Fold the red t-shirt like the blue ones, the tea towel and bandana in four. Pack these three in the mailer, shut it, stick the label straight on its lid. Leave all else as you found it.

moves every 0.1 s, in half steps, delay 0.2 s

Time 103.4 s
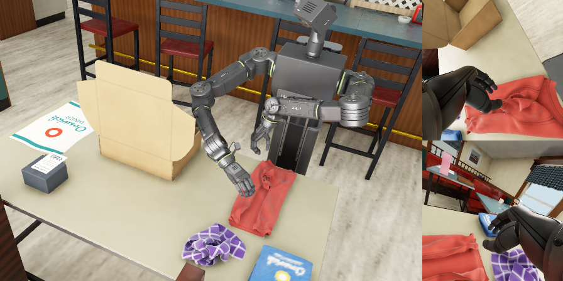C535 R557722490543588481544461419023t513522604i518557605m503557605r490557602l477559591e511684588 L576721553539591483592461501021t513478604i518444605m503444605r489443602l477441592e637647517

R504442503e503444496 L504444503e500446500
R503440501e503444496 L503442501e500444500
R503444501e503446496 L503444501e500448500
R503450501e505450497 L503450501e500450500
R503460501e507456496 L503460501e497458499
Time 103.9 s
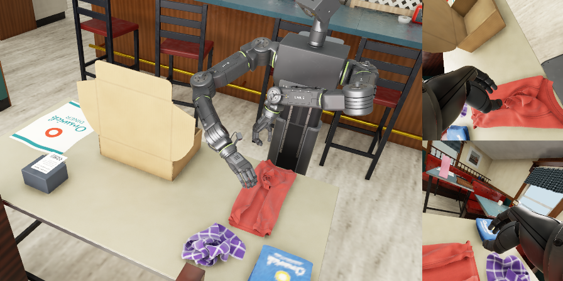C535 R557710490543588481544461419023t513522604i518557605m503557605r490557602l477559591e510670588 L576708554539591483592461501021t513478604i518444605m503444605r489443602l477441592e637634517

hold
hold
R501494502
hold
hold
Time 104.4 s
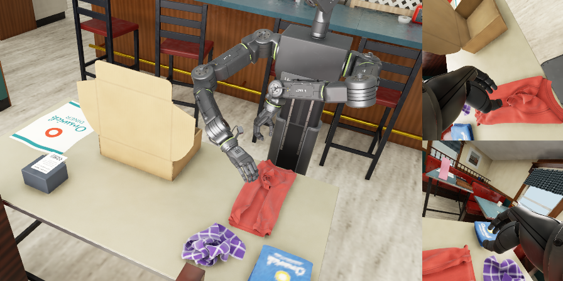C535 R557705490543588481544461419023t513522604i518557605m503557605r490557602l477559591e511665588 L576704554539591483592461501021t513478604i518444605m503444605r489443602l477441592e636629517

hold
R504498503
R503498505t500494500i500505500m500506500r500506500l500506500 L507498501500498500500t500506500i500494500m500494500r500495500l500495500
R499500512501502502500t500493500i500507500m500507500r500507500l500507500 L514500497501496502500t500507500i500493500m500493500r500493500l500493500
R492504524505506504500i500506500 L529504490503490505500
R484508544506510508500 L548510480507484510500i500497500
R480514562508512512500 L569516472509476513500
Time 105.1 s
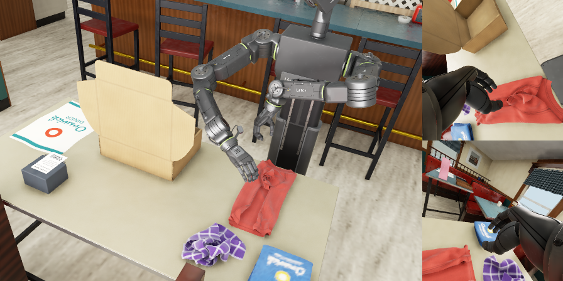C535 R557705491543588481544461419031t513518604i518561605m503561605r490561602l477563592e511665588 L577704553539591484592461501029t513481604i518440605m503439605r489439602l477438592e637629516

R477518579511514512500 L586522465513470516500
R479522587512516514500 L594528464516466519500
R483526594513518516500e471470540 L594530464517464520500e641536482
R488528596513518516500e466454556 L591532467517464520500
R496530594513518516500e474470554 L582534472516464519500
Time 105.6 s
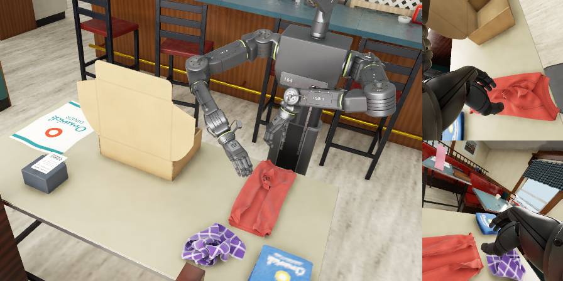C535 R552708502535592483539469413036t513515604i518564605m503564605r490564602l477566591e503659598 L589707548532595496594469514035t512485604i518437605m503437605r489436602l477435592e655633511

R503530595514518515500 L571536477516464519500
R513532592514518515500 L559536483516464519500
R523534589514518513500 L545538491512464519500
R533536591513518512500 L532540497508468516500
R542536591511518508500 L523540506503474514500
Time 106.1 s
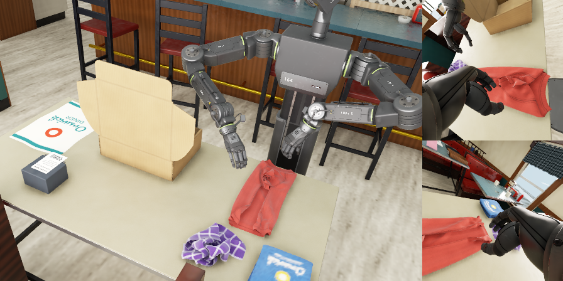C535 R550714521523597488530481407036t513515604i518564605m503564605r490564602l477566591e498654610 L604714543517598513592479534035t512485604i518437605m503437605r489436602l477435592e681641511

R553536594510516506500 L518540513499478512500
R559538593508514503500 L517538520496482511500
R566538594508512503500 L518538527494484510500
R567538592507512501500 L520538530493486508500
R570538590507512501500e517546516 L519540533493486508500
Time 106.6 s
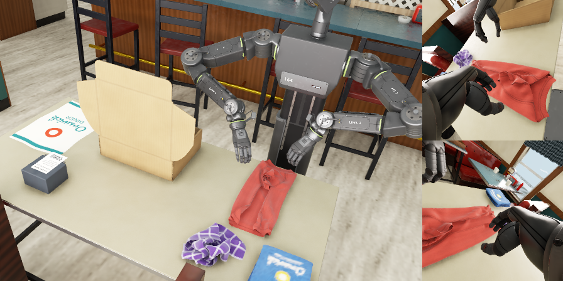C535 R558722539516598493520490403036t513515604i518564605m503564605r490564602l477566591e498662619 L608722544505598518585487550035t512485604i518437605m503437605r489436602l477435592e691652515

R571542587507512501500 L520542535495486507500
R572544584509512500500 L519546537496484509500e510556524
R573550582509514500500 L520550539494484510500e509558527
R571558578510514502500 L521558541494484510500
R567564569508512503500 L518564540493486508500
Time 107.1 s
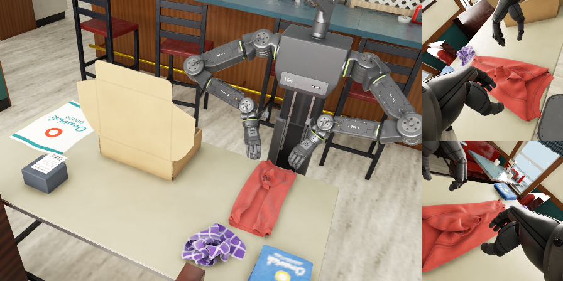C535 R572730557514599496511495401036t513515604i518564605m503564605r490564602l477566591e502672624 L612730550497599515580494559035t512485604i518437605m503437605r489436602l477435592e694663520

R556570557505510502500 L514570536495488507500
R541564542 L508566529
R528554528 L505554522
R517536516 L501536515e489520510
R508520507502500499500
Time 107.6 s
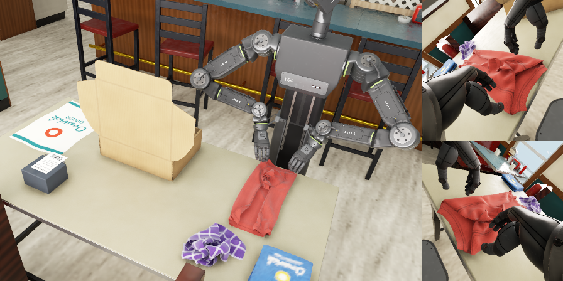C535 R584743570513599500503500400036t513515604i518564605m503564605r490564602l477566591e510685626 L615743557491599510575500566035t512485604i518437605m503437605r489436602l477435592e695675526

hold
L501502502
R501498502
hold
hold
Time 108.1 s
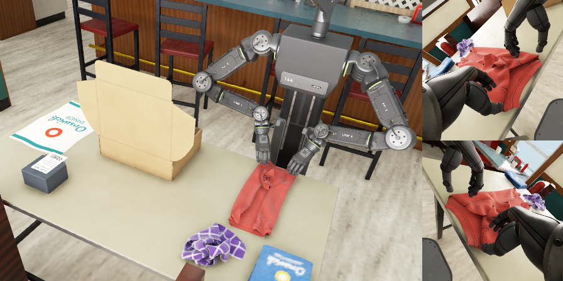C535 R586748572514599501503501400036t513515604i518564605m503564605r490564602l477566591e512687627 L615748558490599510574501567035t512485604i518437605m503437605r489436602l477435592e694678527

R500504500 L501504502
R502508499 L500508500
R501516497 L502516499
R501522497 L502522499
R501526497 L503526501
R502528499e505508493 L500528500
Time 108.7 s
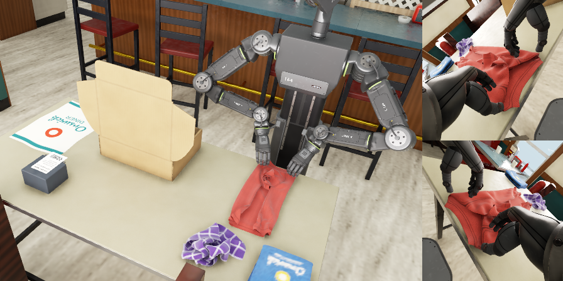C535 R586749571514599501503501400036t513515604i518564605m503564605r490564602l477566591e512688627 L615750558490599510574500567035t512485604i518437605m503437605r489436602l477435592e694678528

R500526500 L501524502
R500520500 L501520502
R501512502 L501512502
hold
hold
